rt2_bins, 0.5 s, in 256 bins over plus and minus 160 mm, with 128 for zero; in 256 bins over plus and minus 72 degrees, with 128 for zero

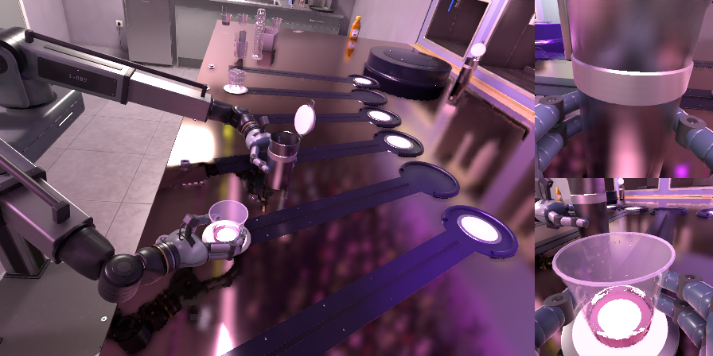R 651 -251 41, 69 70 -19, 71 -71 0, 62, tips 0 -44 145, 12 36 147, -12 33 146. L 787 -7 59, 49 -86 -14, -87 -50 0, 71, tips 0 47 145, 12 -41 147, -12 -41 147. Camera 645 -759 555, 12 80 -58, 99 -6 13

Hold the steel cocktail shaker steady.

0 128 128 128 128 128 128 85 128 121 128 128 139 128 128 141 128 128 128 128 128 128 128 142 128 128 128 128 128 128 128 128 128
